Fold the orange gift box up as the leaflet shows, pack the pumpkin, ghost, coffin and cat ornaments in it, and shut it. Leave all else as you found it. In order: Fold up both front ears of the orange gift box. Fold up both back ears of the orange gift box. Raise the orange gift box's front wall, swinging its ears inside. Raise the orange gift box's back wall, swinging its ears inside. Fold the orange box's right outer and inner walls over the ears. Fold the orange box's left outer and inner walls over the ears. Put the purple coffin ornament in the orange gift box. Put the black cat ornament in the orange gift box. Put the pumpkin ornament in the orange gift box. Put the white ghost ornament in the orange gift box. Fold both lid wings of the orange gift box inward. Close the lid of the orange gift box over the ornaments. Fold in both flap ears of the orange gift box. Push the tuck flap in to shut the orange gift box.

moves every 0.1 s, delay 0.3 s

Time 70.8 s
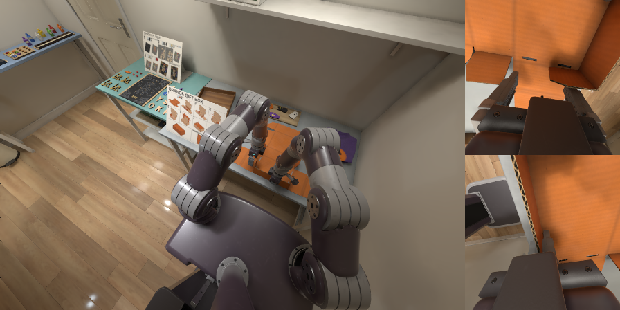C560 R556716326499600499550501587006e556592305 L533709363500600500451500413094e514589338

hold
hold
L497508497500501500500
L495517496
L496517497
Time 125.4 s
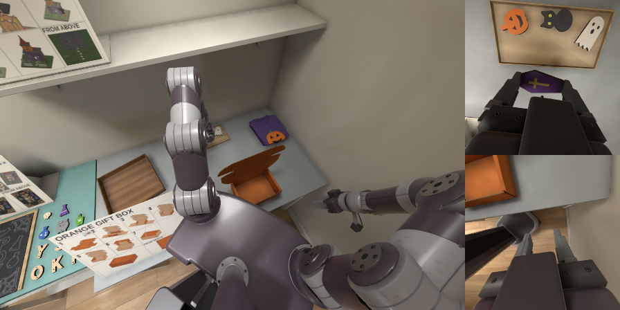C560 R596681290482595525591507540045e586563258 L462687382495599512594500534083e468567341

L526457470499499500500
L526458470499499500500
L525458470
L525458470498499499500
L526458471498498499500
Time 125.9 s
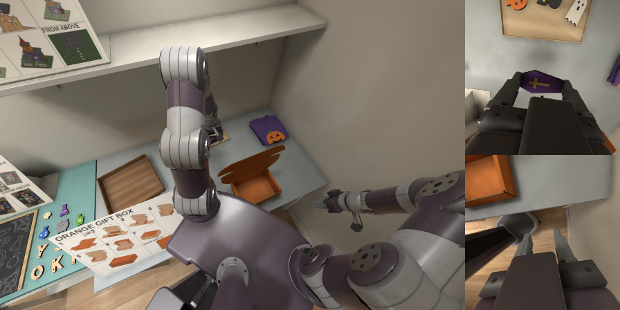C560 R596681290482595525591507540045e586563258 L476665367495599512593500536083e476548320

L526459470
L529463468499499500500
L533471465
L536481462
L538490460499499499500
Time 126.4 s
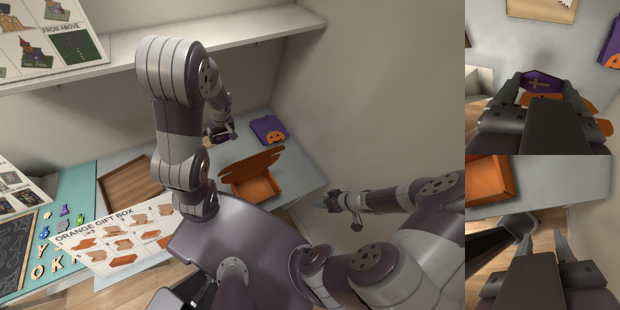C560 R596681290482595525591507540045e586563258 L489643351495599512593500538083e478537295

L539497460
L540499460
L540500459
L541502459
L536512464
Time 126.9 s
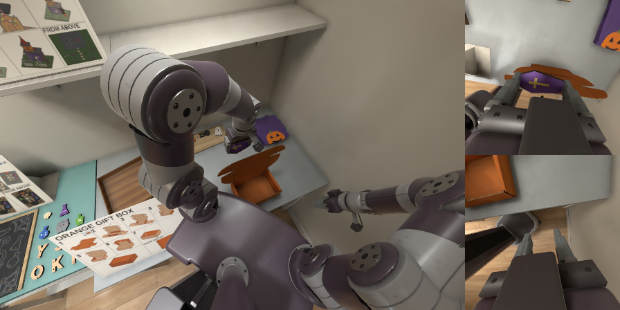C560 R596681290482595525591507540045e586563258 L509637331494599512592501539083e477536284

L529528472499499499500
L519542482e540510515
L509551492e544515518
L503555498e545521521
L500556501e545527521
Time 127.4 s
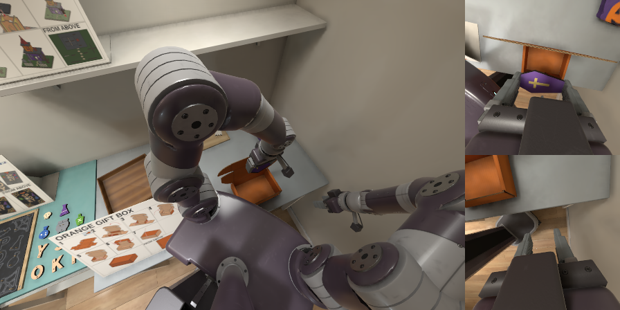C560 R596681290482595525591507540045e586563258 L527645313494599512592501540083e490539288

L500555501
L500555500
L501555499
L500556499
L499543499
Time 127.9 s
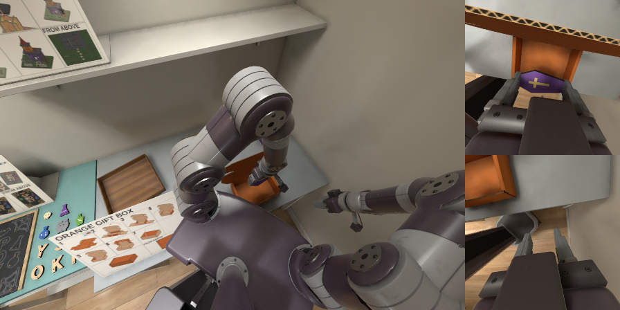C560 R596682290482595525591507540045e585563258 L529675313494599511592501540083e514555298

L499520499
hold
hold
hold
L499517500
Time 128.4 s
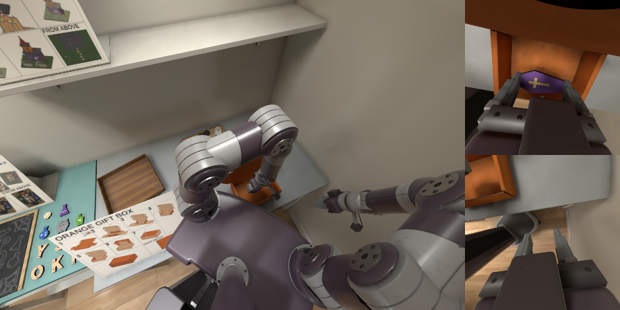C560 R596682290482595525591507540045e585563258 L530695313495599511592500540083e518571300

L499535501
L498542501
L498538501
L498527500
L499515500
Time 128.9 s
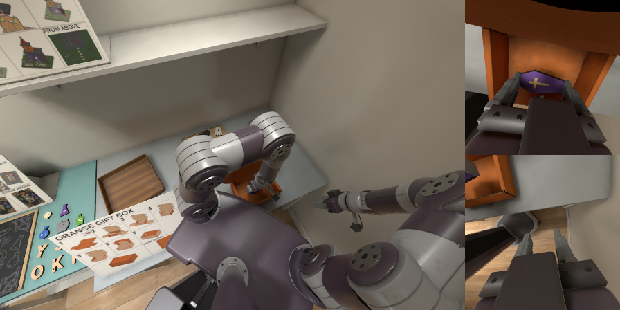C560 R596682290482595525591507540045e585563258 L530705313494599511592501540083e520582301

L499508499
L499506499500500500511
hold
hold
hold
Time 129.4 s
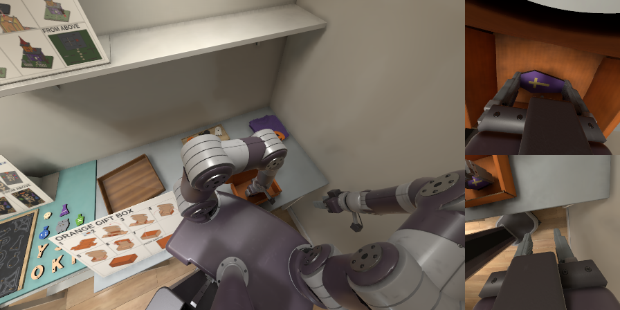C560 R596682290482595525591507540045e585563258 L530716313495599511592500540083e520592301

hold
hold
hold
hold
hold
hold
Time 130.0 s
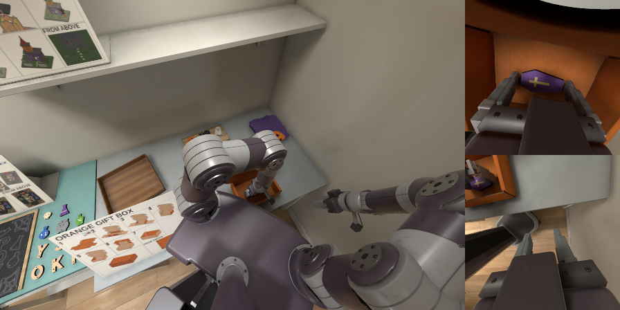C560 R596682290482595525591507540045e585563258 L530717313495599511592500540094e520592301

L498500500
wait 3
L500476498
L501452496
L500442496
L499443498
L498443499
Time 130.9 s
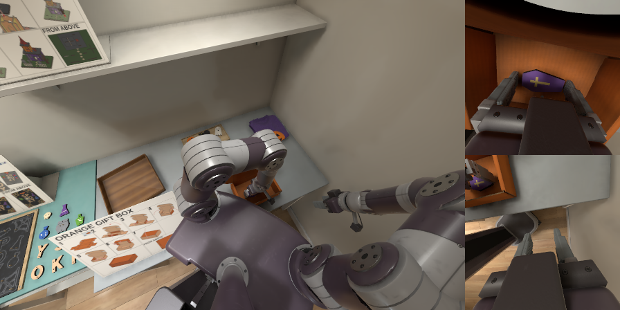C560 R596682290482595525591507540045e585563258 L530707313495599511592500540094e519582300

L498444499
L498444499
L497443498
L497443498
L497443498
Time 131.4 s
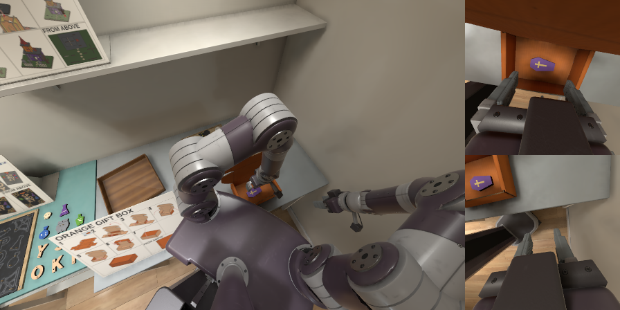C560 R596682290482595525591507540045e585563258 L530679312496599511592499540094e511554296

L497444498
L495445501
L487454514e464485488
L477465527
L469481537
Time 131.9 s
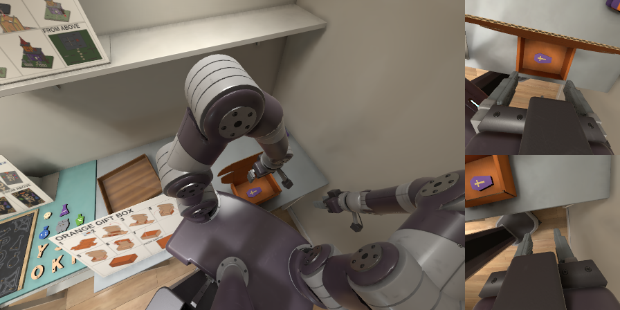C560 R596682290482595525591507540045e586563258 L529649311496599511592499540094e488538287

L465493543
L463498545500500500500
L463500545
L463502544501499501500
L464506544
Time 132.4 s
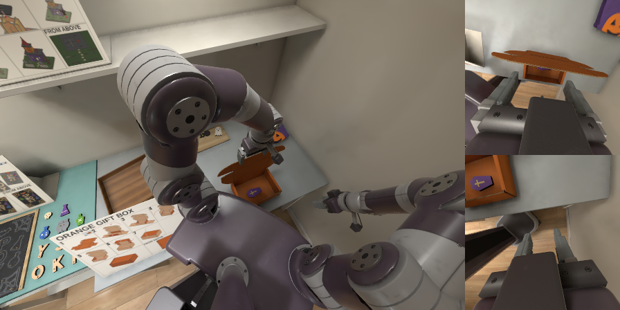C560 R596682290482595525591507540045e586563258 L515637329496599510592500540094e479536287

L466514543
L468522542
L470528540502499501500
L472532538
L472534537
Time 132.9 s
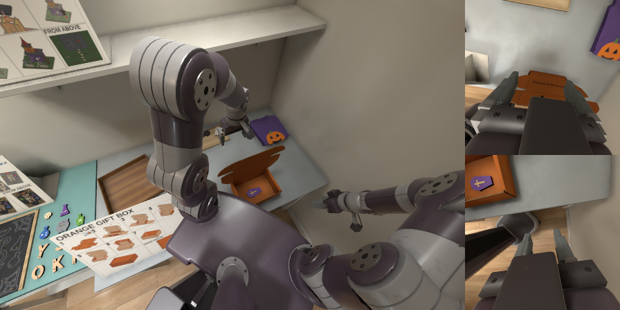C560 R596682290482595525591507540045e586563258 L495643355496599509591500541094e480539302

L472534536
L472534537
L473534537
L473534536501499500500
L473533536
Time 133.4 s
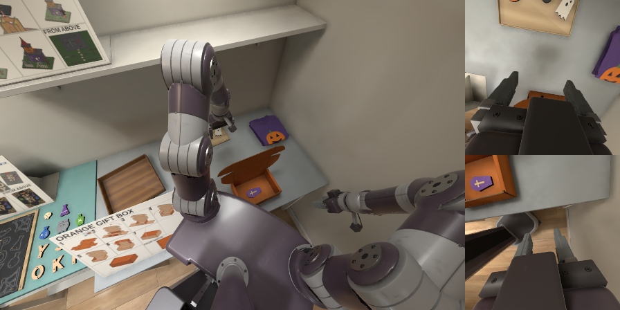C560 R596682290482595525591507540045e586563258 L483660373495599510591500541094e478552325

L473533537
L473534537502499501500
L473534537
L473534537
L473534537
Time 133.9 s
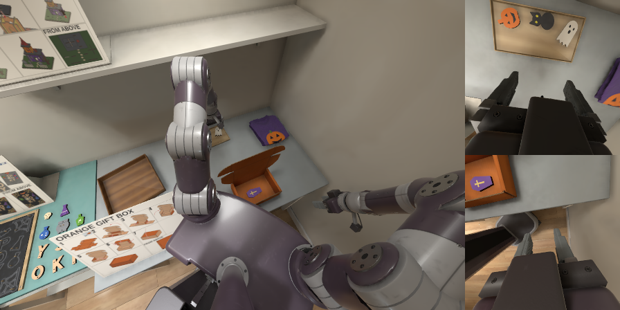C560 R596682290482595525591507540045e586563258 L469678393496599509591500542094e471571344

L474536535
L477540530
L481542524
L489527513
L496509504
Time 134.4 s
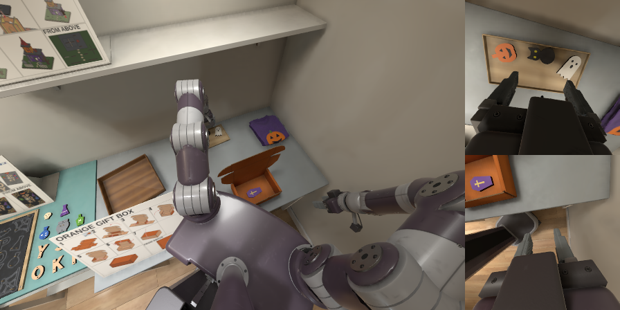C560 R596682290482595525591507540045e586563258 L456697413495599510590500543094e463598356

hold
hold
L500499499
hold
hold
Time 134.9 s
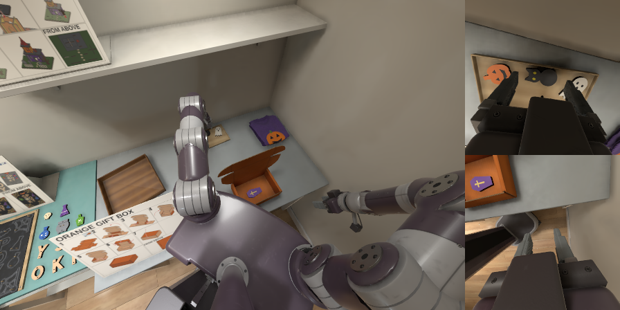C560 R596682290482595525591507540045e586563258 L452707418495599511590500543094e462607357

L501499500
hold
hold
hold
L499510497500497500500
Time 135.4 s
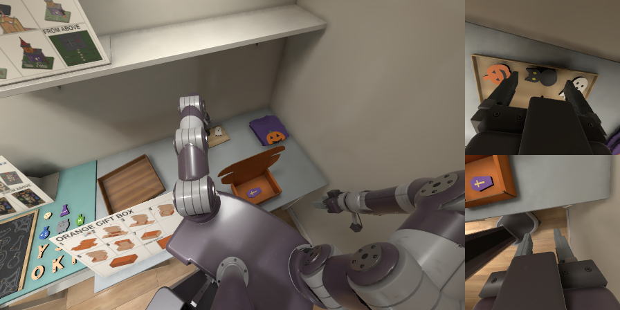C560 R596682290482595525591507540045e586563258 L452707418495599511590500543094e462607357

L499520496500496500500
L499520497
L500515498
L500512498
L500508499
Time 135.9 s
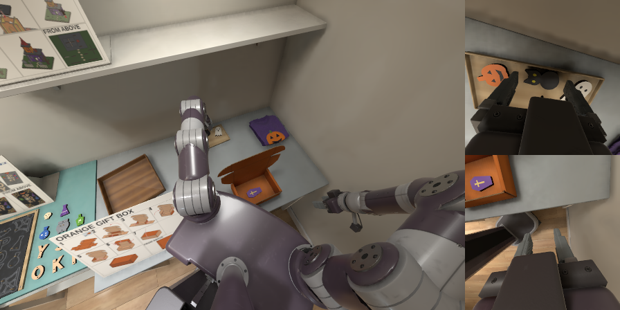C560 R596682290482595525591507540045e586563258 L451713417494599510589500546094e462613357

L500504499
hold
hold
L500499499500499500463
L501495498
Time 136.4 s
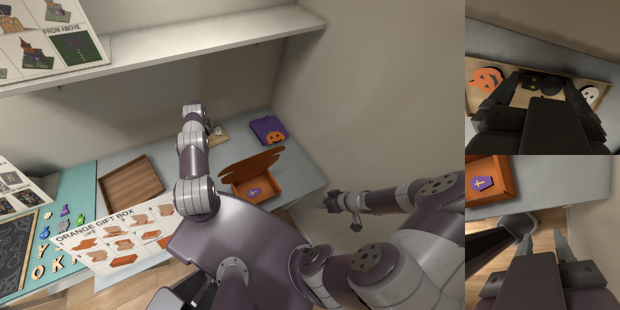C560 R596682290482595525591507540045e586563258 L451717417494599511589500546094e461617358

L502476496
L505456492
L511450483500501500500
L517454474
L521459468
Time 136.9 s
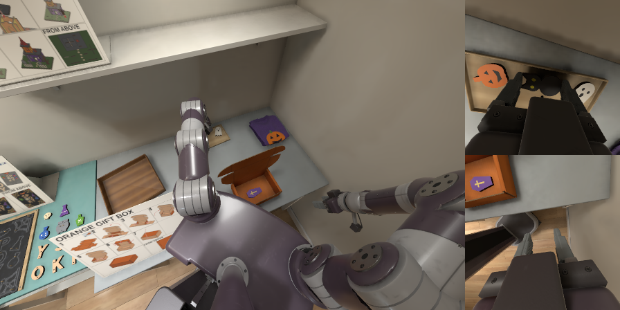C560 R596682290482595525591507540045e586563257 L452708416494599511588500547077e462606356

L524463465499501500500
L525465464
L525465464
L525465464498501500500
L525465464
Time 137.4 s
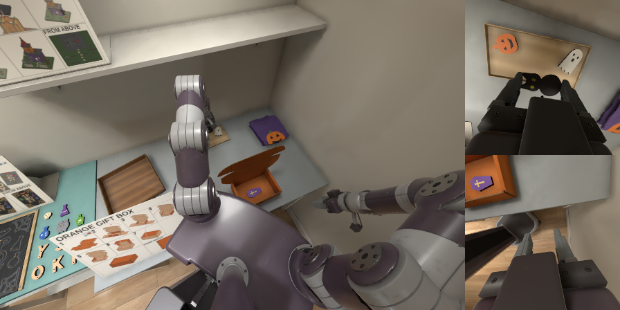C560 R596682290482595525591507540045e586563258 L463688400494599512589500545077e468578348

L525465464499501500500
L524465464
L524465463499501499500
L525465464
L525465464499501500500
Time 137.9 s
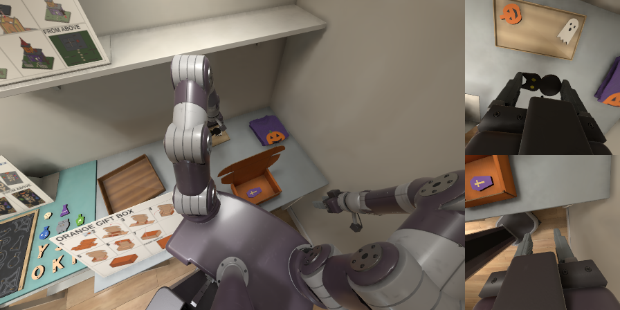C560 R596682290482595525591507540045e586563258 L476670382494599512590500544077e476558332

L525466465499501500500
L524466464
L524466464498501499500
L525467463
L527469463499501500500
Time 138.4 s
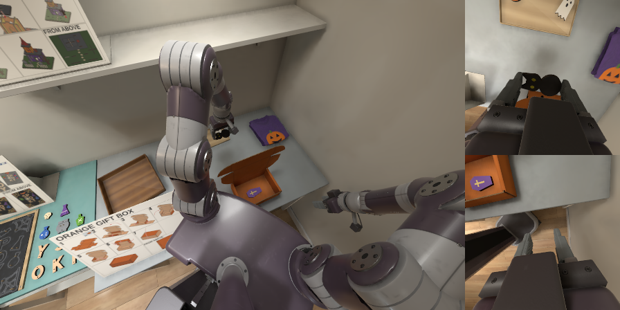C560 R596682290482595525591507540045e586563258 L489651363494599512590500543077e480544310

L529476461499501500500
L531484458
L532492457
L533497457499501499500e501496485
L533499457e502496490
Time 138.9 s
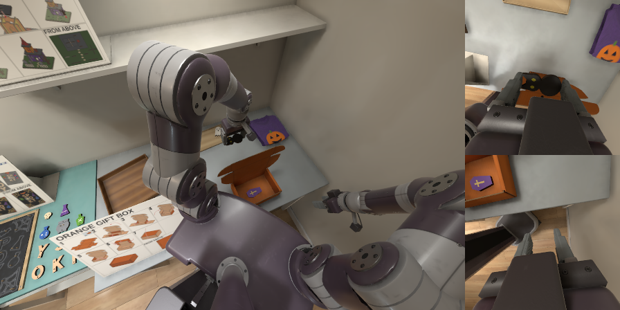C560 R596682290482595525591507540045e586563258 L504638343494599512591500542077e479537291

L533500457e504498493
L533503457
L532509460499501499500
L525524469
L516540480
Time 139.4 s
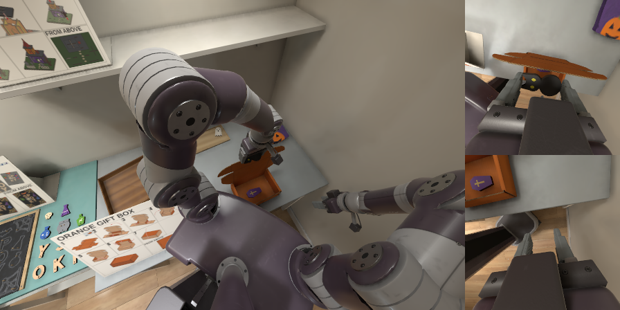C560 R596683290482595525591507540045e586564259 L521639320494599512591500541077e481537285

L508549491
L503552498
L500553500
L500553501
L500553501
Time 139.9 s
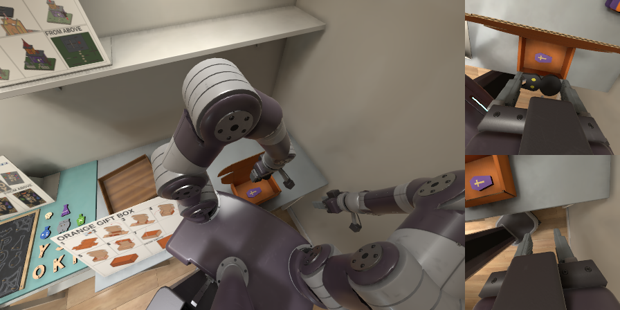C560 R596683290482595525591507540045e586564259 L530660311494599511592501540077e499544290

L500553500
L500553499
L500549499
L499530499
hold
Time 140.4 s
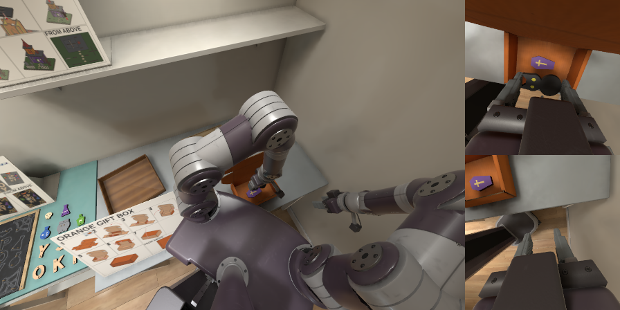C560 R596683290482595525591507540045e586564258 L530689312494599511592501540077e516565298

L499500500
hold
hold
L500514502
L499529504
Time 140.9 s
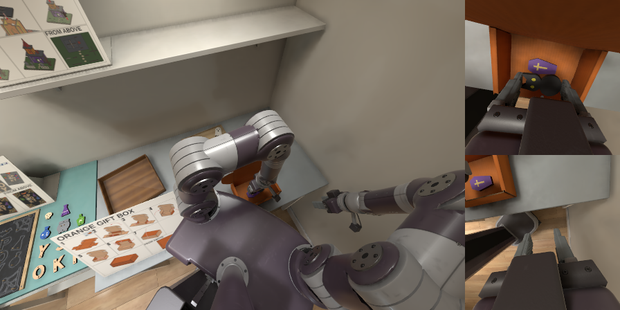C560 R596683290482595525591507540045e586564259 L531697312495599511592500540077e517573299

L498536504500500500500
L498534503
L499524501
L499514499
L499508499
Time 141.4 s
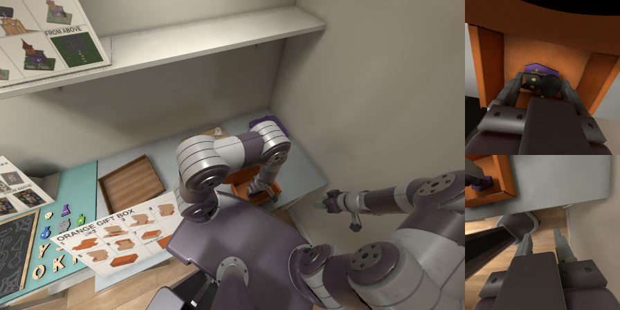C560 R596683290482595525591507540045e586564258 L530711313494599511592501540077e519586301

L499506500500500500514
L499503500500500500500
hold
hold
hold
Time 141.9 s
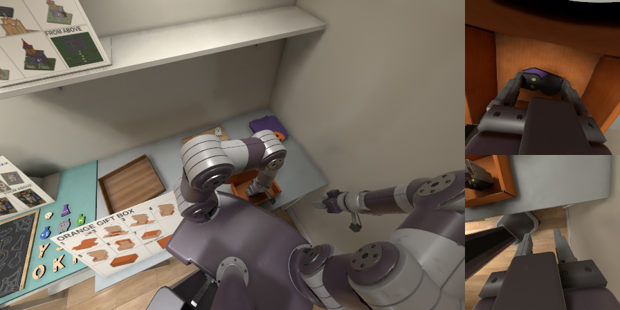C560 R596683290482595525591507540045e586564259 L530716313495599511592501540091e519591301

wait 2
L500477498
L501454496
L500445496
L498446497
L498446498
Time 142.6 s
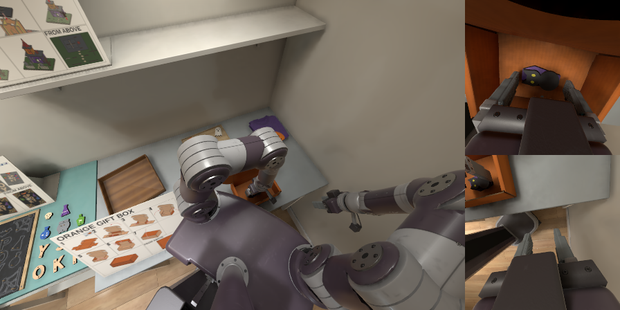C560 R596683290482595525591507540045e586564258 L531706313495599511592500540091e518582299

L498446499500500501497
L498446499
L498446498
L498447498
L497446498499500501500
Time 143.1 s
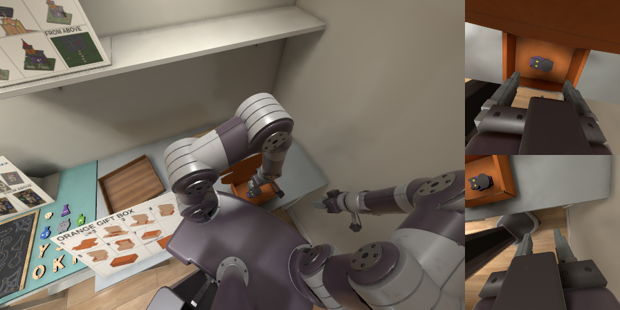C560 R596683290482595525591507540045e586564258 L530677312496599512592499540088e509556295

L497446498e457479482
L495447500
L487453508499499501500
L476462518499498501500
L466478527500498501500
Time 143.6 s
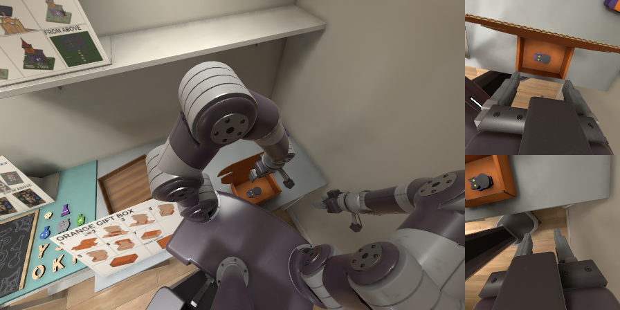C560 R596682290482595525591507540045e586563258 L529648311496599512592499540088e488540286

L460491532500497501500
L458497534500497501500
L457499535501497501500
L457500535501497501500
L457501534501497501500
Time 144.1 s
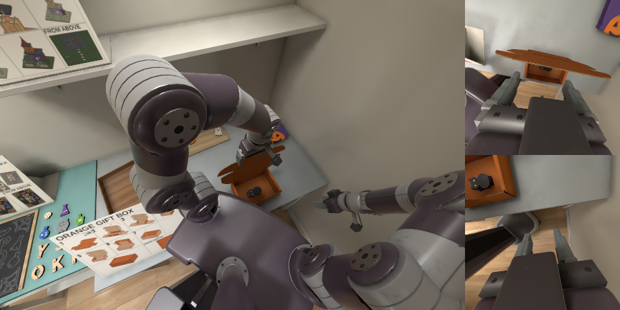C560 R596682290482595525591507540045e586563258 L512637326495599510590500543088e476537283

L457505535501497501500
L458511534501496501500
L461519533501495501500
L464526531501494502500
L466530530502494502500
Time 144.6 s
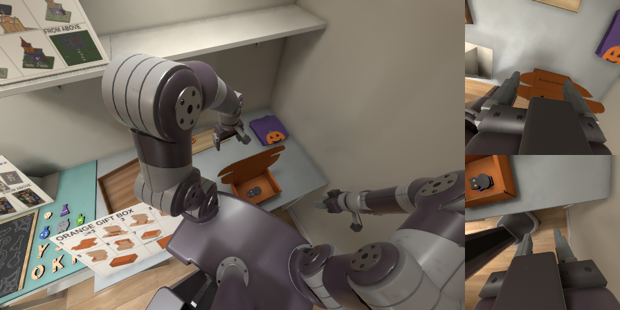C560 R596682290482595525591507540045e586563258 L490640345495599509587500548088e476538290

L467532529502495501500
L467532528501495501500
L467532528501494501500
L467533529501494501500
L467533529502494501500
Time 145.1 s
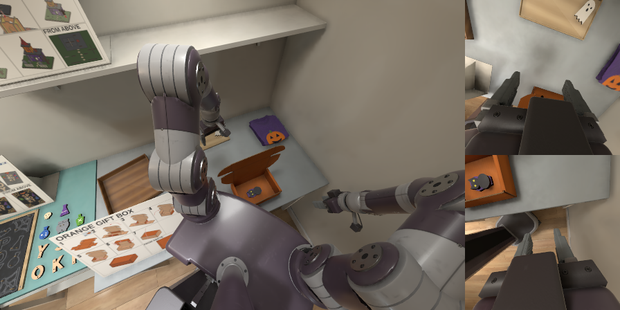C560 R596682290482595525591507540045e586563258 L473656361494599509582500557088e474546311

L467533529502494501500
L467532529501494501500
L467532528501494501500
L467532528501495501500
L467532528501495501500
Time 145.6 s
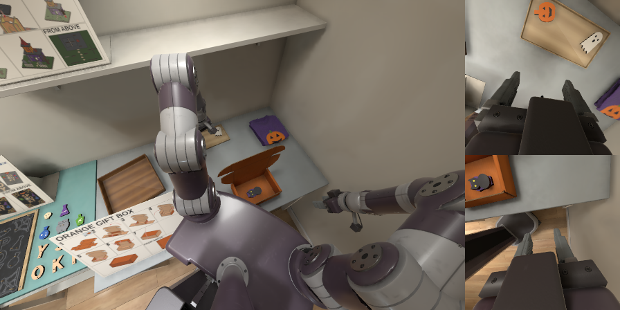C560 R596682290482595525591507540045e586563258 L456673377492599508575500566088e465561332

L468533529502494500500
L468533528502494500500
L469534527501495501500
L474539525501496501500
L480541520
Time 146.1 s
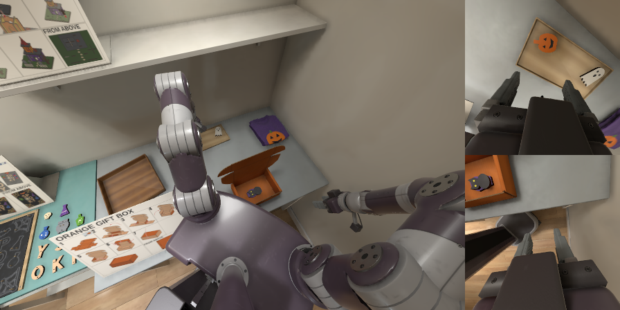C560 R596682290482595525591507540045e586563258 L439691393492599507568500573088e455581345

L489526511
L496508503
hold
hold
hold
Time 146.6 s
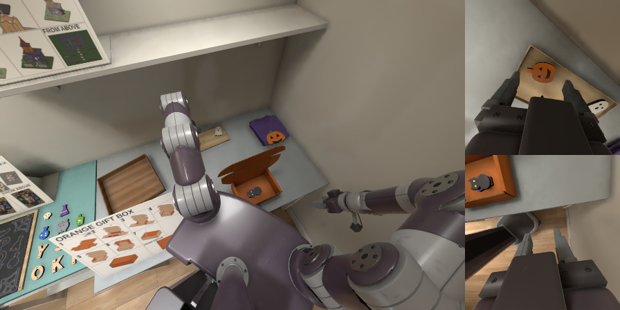C560 R596682290482595525591507540045e586563257 L431706401491599507566501575088e450599351

L500500500
L500500500500504500495
L500501501500512500500
L500501501501517500497
L500502501501519500500
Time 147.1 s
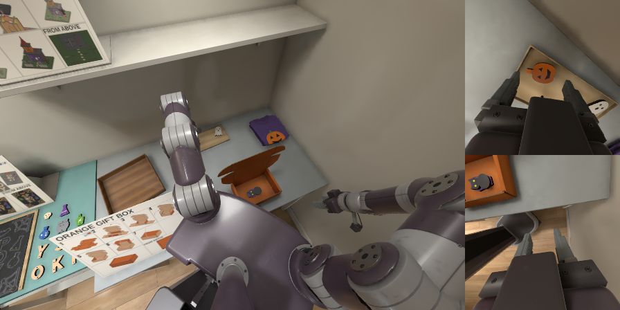C560 R596682290482595525591507540045e586563258 L431706402491599508567500574083e450599351

L500502501500519500497
L500502501500519500500
L500502501500519500497
L500501501501520500500
L500501501501519500497
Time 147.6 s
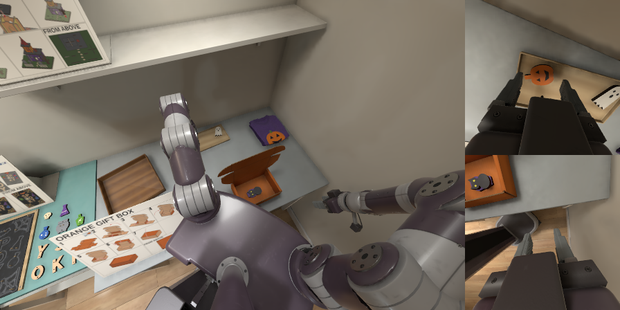C560 R596682290482595525591507540045e586563258 L431708403494599510588500547077e449601351

L500501501500519500500
L501504501500515500500
L501508500
L500511499
L500513498500500500500
